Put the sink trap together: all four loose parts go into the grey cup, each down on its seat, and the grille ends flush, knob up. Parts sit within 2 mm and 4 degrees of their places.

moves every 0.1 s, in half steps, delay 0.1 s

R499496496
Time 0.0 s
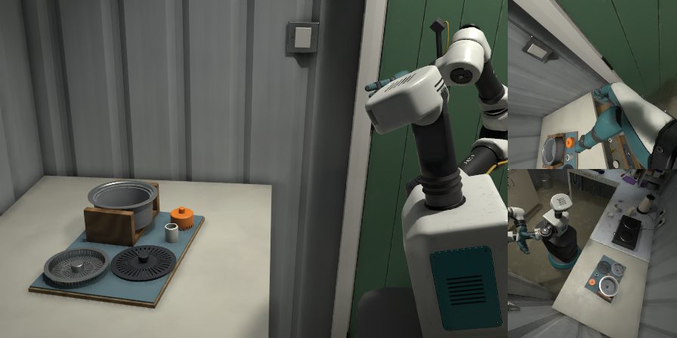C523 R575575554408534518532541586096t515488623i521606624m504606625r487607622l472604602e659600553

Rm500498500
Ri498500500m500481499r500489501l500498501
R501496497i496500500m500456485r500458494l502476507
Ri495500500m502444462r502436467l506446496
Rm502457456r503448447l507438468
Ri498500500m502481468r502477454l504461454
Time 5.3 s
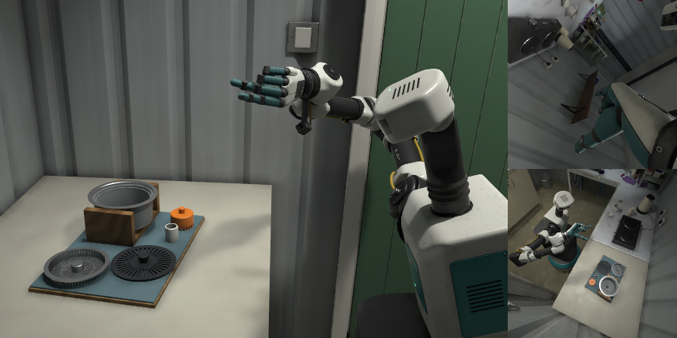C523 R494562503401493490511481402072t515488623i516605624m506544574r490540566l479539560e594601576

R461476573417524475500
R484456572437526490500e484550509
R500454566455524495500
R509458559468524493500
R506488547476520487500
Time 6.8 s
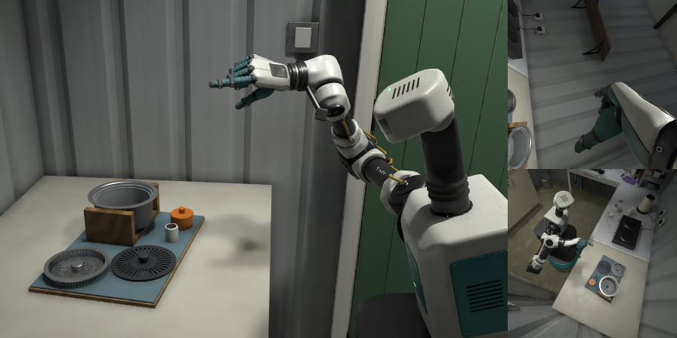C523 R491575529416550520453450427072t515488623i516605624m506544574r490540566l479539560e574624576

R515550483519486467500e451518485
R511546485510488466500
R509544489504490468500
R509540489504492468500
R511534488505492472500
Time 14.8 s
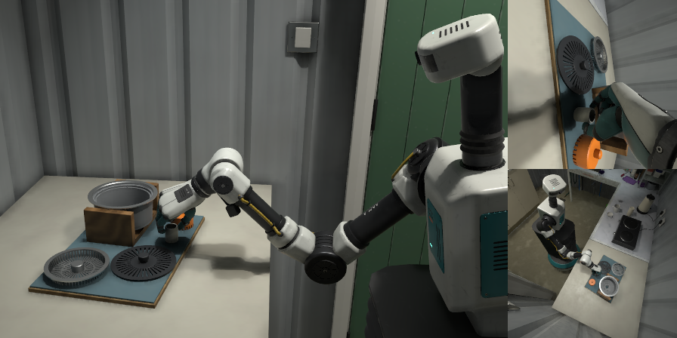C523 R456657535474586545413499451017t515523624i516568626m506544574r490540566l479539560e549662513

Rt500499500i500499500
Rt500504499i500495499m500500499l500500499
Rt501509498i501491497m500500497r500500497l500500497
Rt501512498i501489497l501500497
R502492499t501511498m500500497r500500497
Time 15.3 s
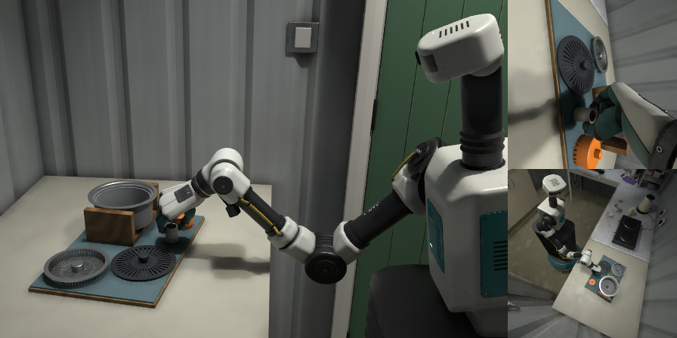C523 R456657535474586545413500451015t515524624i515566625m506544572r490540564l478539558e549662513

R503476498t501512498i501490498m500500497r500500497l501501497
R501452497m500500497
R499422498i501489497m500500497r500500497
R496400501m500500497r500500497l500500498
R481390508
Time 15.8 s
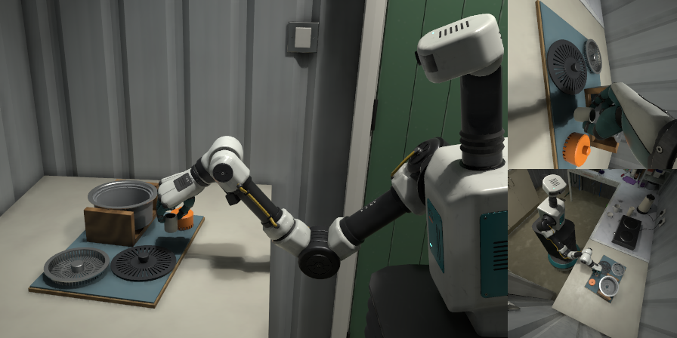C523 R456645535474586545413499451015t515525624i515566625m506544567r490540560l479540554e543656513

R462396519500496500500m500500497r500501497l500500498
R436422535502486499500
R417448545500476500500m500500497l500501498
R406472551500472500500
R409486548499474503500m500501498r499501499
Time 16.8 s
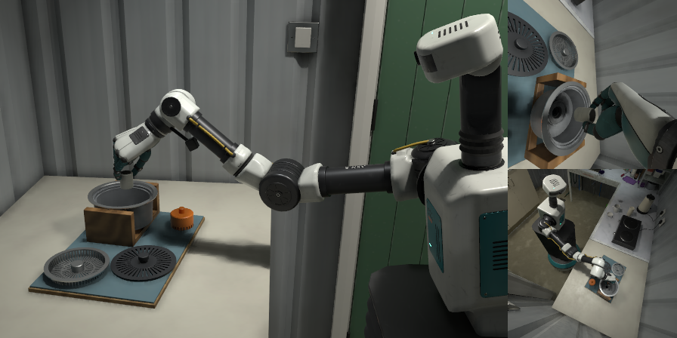C523 R425629552465586537428500430015t515525624i515566625m506545562r490543556l478541551e523618522

hold
hold
hold
R503514498
R503532498
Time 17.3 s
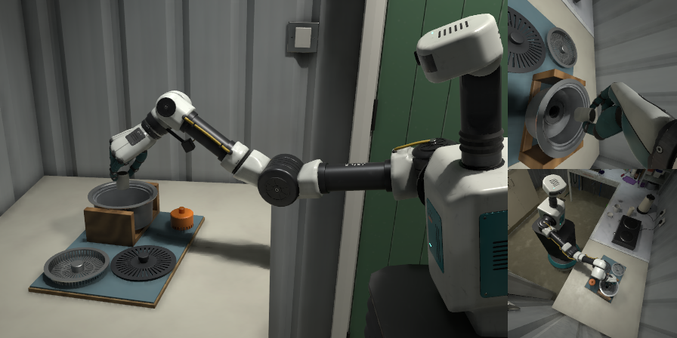C523 R424630552464586537428500430015t515525624i515566625m506545562r490543556l478541551e523618521

R502558499
R501568497
R502570496
R502560496
R503540498
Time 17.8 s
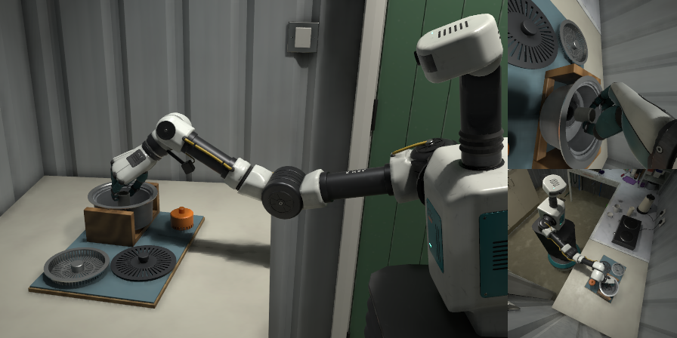C523 R424646552464586537428500430015t515525624i515566625m506545562r490543556l478541551e525626521

R503528498
R503518498
R503516498t500511497l500501500
R503514498
R503514498
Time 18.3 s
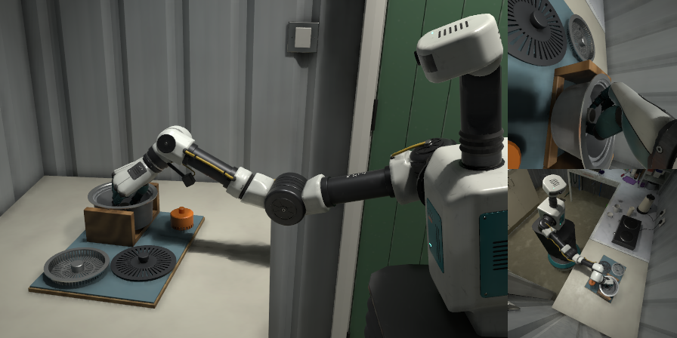C523 R424652552464586537428500430016t514525624i515566625m506545562r490543556l478542551e527629521

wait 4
Rt500506499i501495499
Rt501500500i500499500
Rt500498500i500502500
Rt500496500i500504500
Rt500494500i500507500m500499503r500499502l500499501
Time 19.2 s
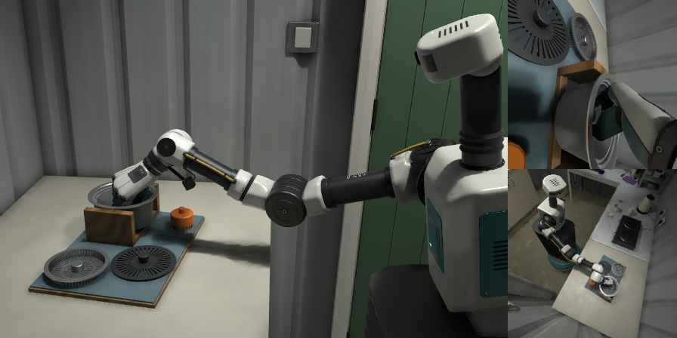C523 R424654552464586537428500430019t514522624i515568625m506545562r490543556l478542551e527630521

Rt501495500m500499507r500497503l501498505
Rt501498500m500498507r500498506l500499503
Rm500499507r500499504l501498505
Rm500500505l501499504
Rm500501504r500500502
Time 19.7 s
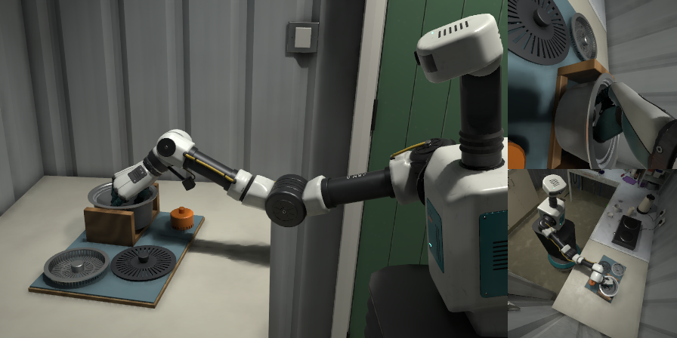C523 R424654552464586537428500430025t515519624i515574625m506543571r490541561l478540556e527630521

R503484498r500500502
R503468498r500500502l500500502
R509446499m500500501r500500502
R522426500r500500502
R540418501502500503500r500500502
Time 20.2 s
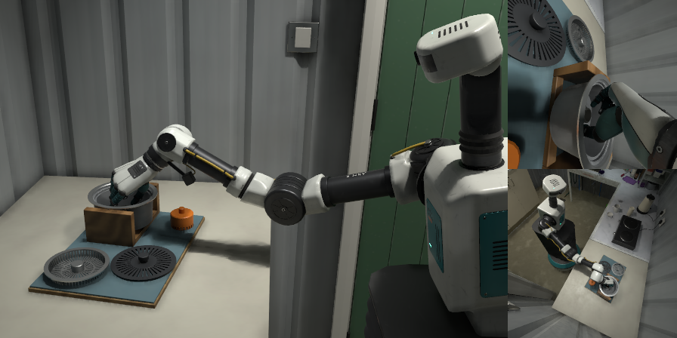C523 R425648552464586537428500430025t515519624i515575625m506543574r490541564l478539559e526628522

R563428503505500507500
R583448503510498510500
R597470506514500512500
R604490506515500514500
R608512505516500516500
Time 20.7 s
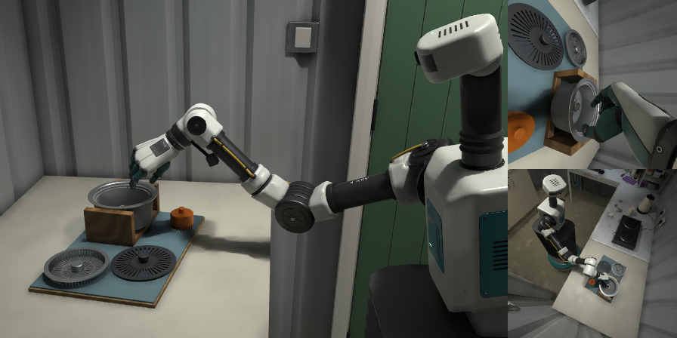C523 R441634553458580543428499430025t515519624i515575625m506543574r490541566l478539560e539643531

R602528502515498514500
R580548500512498511500
R555556498507500507500
R529552499505500504500
R512536499504500502500
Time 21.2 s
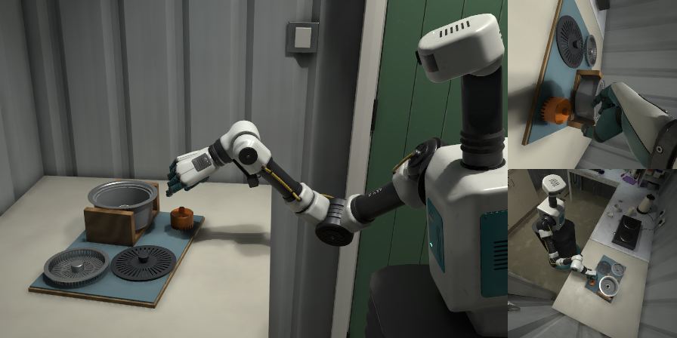C523 R460644555450570550429499430025t515519624i515575625m506543574r490541566l478539560e564656543

R503518498
hold
hold
hold
R502504499t500505500i500495500
R502514499
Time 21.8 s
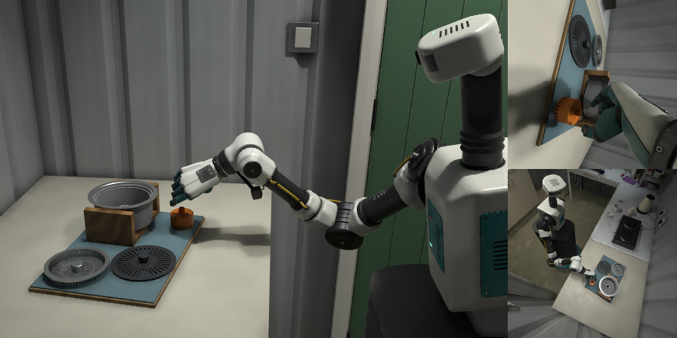C523 R461647555450570551429500430025t515519624i515574625m506543574r490541566l478539560e565657542

R502522499i500495500
R501522497t500504500i500495500
R501518497i500495500
R502512499t500504500i500494500
R502504499t500504500i500494500
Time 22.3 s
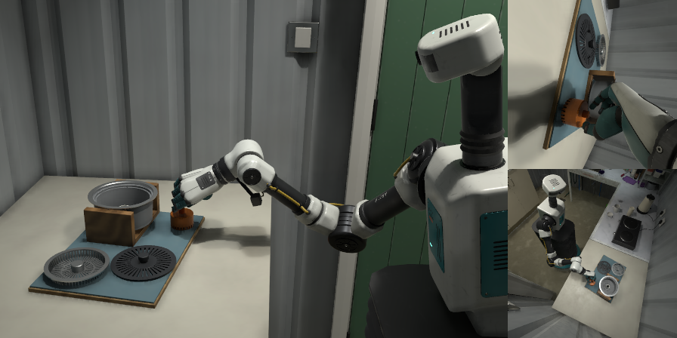C523 R461653555450570551429500430015t515525624i515567626m506543574r490541566l478539560e567659541

Rt500504500i500494500
Rt500504500i501494500
R502498499t500504500i501494500
Rt500504500i501494500
Rt500499500i500498499
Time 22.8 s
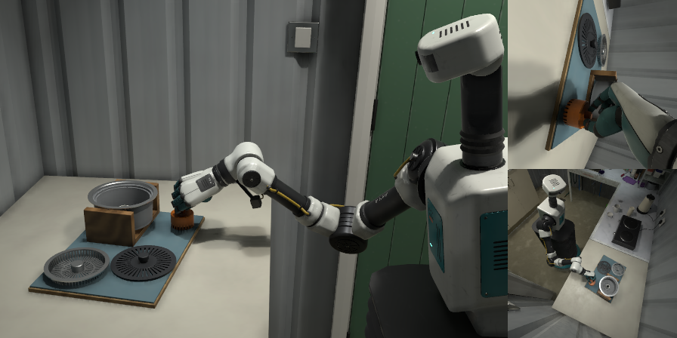C523 R461653555450569551429500430005t515531624i516559626m506543574r490541566l478539560e568659541

Rt501504499i501494498m500500499l500500499
Rt501509497i502490496m500500497r500500497l500500497
Rt501510497l501500497
R503486498t501511497i502489496m500500497r500500497
R503468498m500500497r500500497l501501498
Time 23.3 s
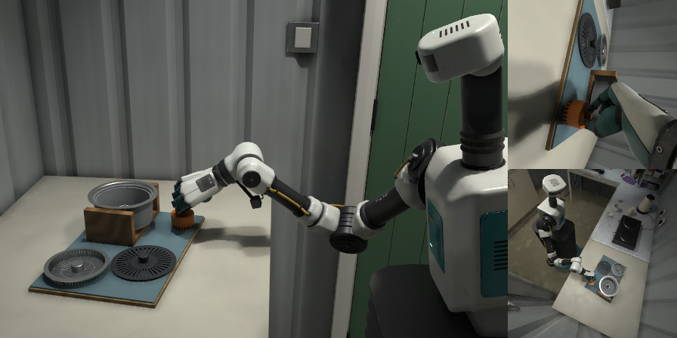C523 R461654555450569551429500430004t515531624i516558625m506543572r490540563l479539557e568659541

R503440498m500500497l501501498
R501414497t500507498i500493498m500500497r500500497l500500498
R489396495t500504499i500496499m500500497r500500497l500500498
R475390495m500500497r500501498
R452400494500496500500l500501499
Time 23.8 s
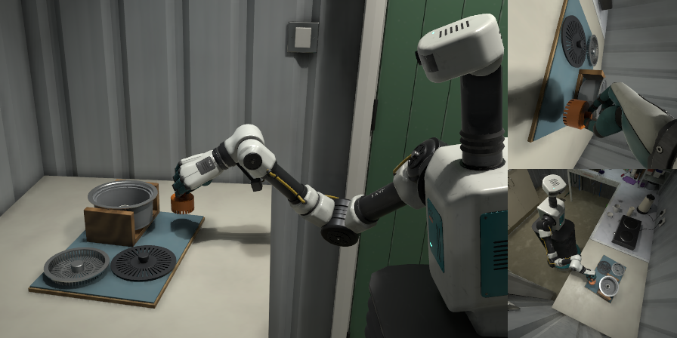C523 R460637555450569551429500430005t515531624i516558626m506544567r490540559l479540554e556652542

R428420491500492500500m500500499
R409444488500488500500
R396468487501488502500t501505499i501494498m500500501
R394486488501488502500t501506499i501493498m500501500
R397498489501488502500t501508498i501492497m500501499r499501499l500500499
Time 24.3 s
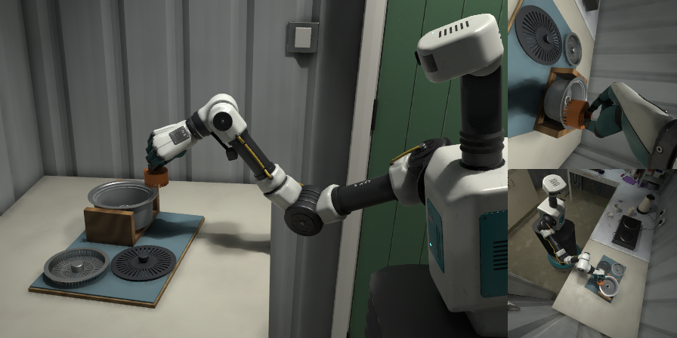C523 R439623553446570547434500425005t515531624i516558626m506544566r490541559l479541553e534637528

R418508491501490502500t501509497i501491497m500501498
R447518493t501510497i502490497m500500498r500501498l500501498
R475518495t501511497m500500498r500501498
R492510498i502489496m500500498
Rt501507498i501493497
